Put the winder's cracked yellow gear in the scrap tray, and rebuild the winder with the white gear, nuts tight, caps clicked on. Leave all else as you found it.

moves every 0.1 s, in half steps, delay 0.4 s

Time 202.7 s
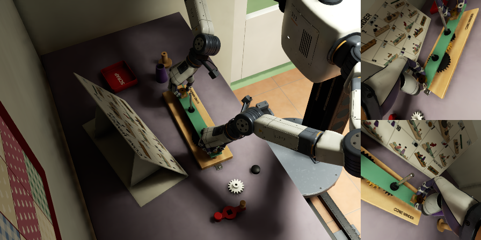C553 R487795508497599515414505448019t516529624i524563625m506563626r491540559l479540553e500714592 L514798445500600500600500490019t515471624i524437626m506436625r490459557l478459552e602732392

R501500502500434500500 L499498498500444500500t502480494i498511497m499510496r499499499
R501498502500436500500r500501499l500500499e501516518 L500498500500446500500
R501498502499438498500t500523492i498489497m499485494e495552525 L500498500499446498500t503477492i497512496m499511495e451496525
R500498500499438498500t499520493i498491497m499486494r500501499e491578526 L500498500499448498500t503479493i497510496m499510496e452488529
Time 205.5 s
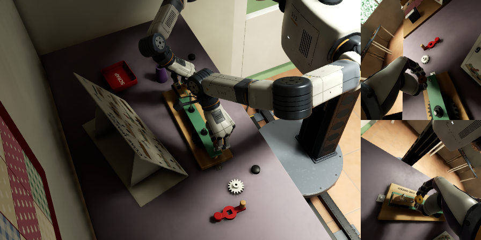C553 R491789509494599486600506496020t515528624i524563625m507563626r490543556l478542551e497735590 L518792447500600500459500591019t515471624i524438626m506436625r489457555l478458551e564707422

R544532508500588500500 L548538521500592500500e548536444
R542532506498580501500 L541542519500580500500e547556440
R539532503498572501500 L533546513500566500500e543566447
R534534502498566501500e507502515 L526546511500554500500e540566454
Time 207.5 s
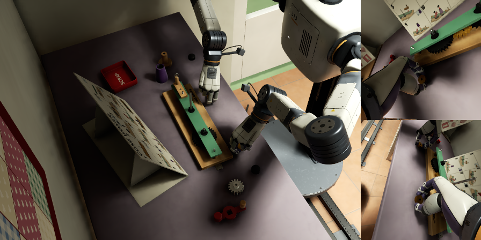C553 R514811513486599505496505400020t515528624i523562625m506563626r490543556l478542551e504744613 L538812455500600500579500562020t515471624i524438626m506436625r489457555l478458551e583726401

Rt500487500i500522500m500516500r500499503l500499503 Lt500514500i500484500r500501503l501503503
Ri500522500r500498506l501498505 Lt500509500m500490500r500502507l501502506
Rt501498500i500515499m500502500r500499504l500500503 Lm500493501r500501504
Rl500500503 Lm500493501
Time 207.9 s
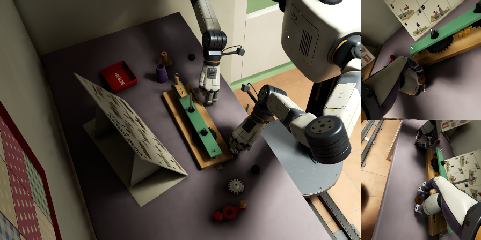C553 R514811513486599505496505400028t514523625i523566625m506567626r490543556l478541551e504744613 L538812455500600500579500562029t515476625i524433625m507432625r489457556l478458551e583726401

Ri501503500r500500502l500500503 Lm499492500r500500502l500500502
Ri501500500r500500502l501500502 Lm499491500
Ri501498501r500500502 Lm499490500r500500502l500500502
Ri501496501r500500502l501500501 Lm500490501r500500502
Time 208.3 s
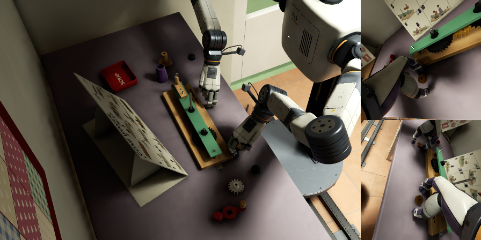C553 R514811513486599505496505400059t515512624i523590624m506581626r490541562l478540556e504744613 L538812456500600500579500562052t515488625i524419626m507423625r490460562l479461557e583726401

R499498498i501494501 L496496495m500489501
R500482500i501493501l500499501 L494482495
R498458499i500494500r500499501 L493462496m501489501
R488426495499512498500 L483442493501506498500m501496500
R479408492499526496500 L469428487500510500500m500503500
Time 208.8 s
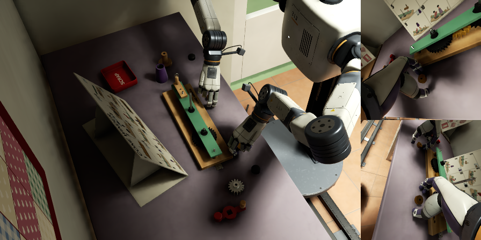C553 R514811513486599505496505400057t515512624i524587625m506581626r490541565l479540559e504744613 L538811456500600500579500562053t515488625i524419626m506421625r490460565l478461559e583726401

R464410484496548495500e493458485 L447428478500516500500m500507500e538452493
R449426478496566493500e487464471 L429442472500522500500m500506500e532460495
R441450476494576494500 L416462465500526500500e520476498
R441472476494578494500 L416482465500526500500e508492498
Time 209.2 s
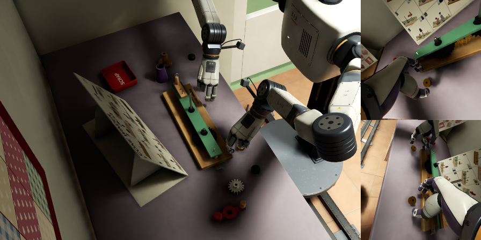C553 R511798512488599506487504401054t515512624i524582625m506581626r490540566l478539560e504738614 L534800454500600500581500559058t515488625i524419626m506412626r490460565l478461560e588719399

R441494476493578496500 L437508473500520500500e498508499
R441510476491576497500 L462528484500512500500e489518499
R450536480491566498500 L486538494e487522500
R462556484494552500500 L495538497501502502500e491520498
